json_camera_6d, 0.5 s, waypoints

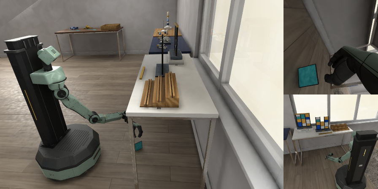R -43 425 1815, 10 98 -19, 90 -17 -40, 34, tips 20 29 149, 27 80 150, 5 85 150, -16 85 145. Base. Camera 1381, -5 -89 -46
{"arm": {"position": [-0.043, 0.425, 1.815], "rotation": [0.425, 0.133, 0.895, 0.900, -0.171, -0.402], "gripper": 0.034, "thumb": [0.020, 0.029, 0.149], "index": [0.027, 0.080, 0.150], "middle": [0.005, 0.085, 0.150], "ring": [-0.016, 0.085, 0.145]}, "base": [0.000, 0.000, 0.000]}

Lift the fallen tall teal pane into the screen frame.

{"arm": {"position": [-0.037, 0.430, 1.811], "rotation": [0.626, -0.062, 0.777, 0.779, 0.007, -0.627], "gripper": 0.016, "thumb": [0.020, 0.037, 0.148], "index": [0.027, 0.074, 0.149], "middle": [0.005, 0.075, 0.150], "ring": [-0.016, 0.077, 0.146]}, "base": [0.000, 0.000, 0.000]}
